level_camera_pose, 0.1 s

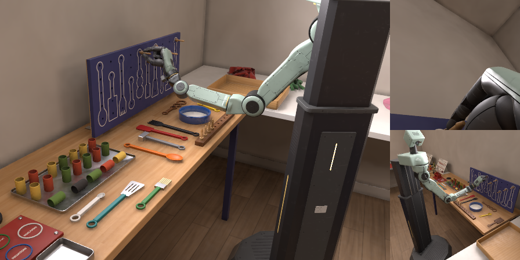R -211 413 1755, -89 -5 44, 26 -86 43, 0, tips 19 43 148, 22 65 150, 8 54 76, -13 52 68. Base. Camera 744, 2 42 91, 100 -5 0
R447603689411495544526414543000t500500500i500500500m500500500r500500500 B500500500

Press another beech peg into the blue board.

R445603690411495544526414543000t502512496i502486495
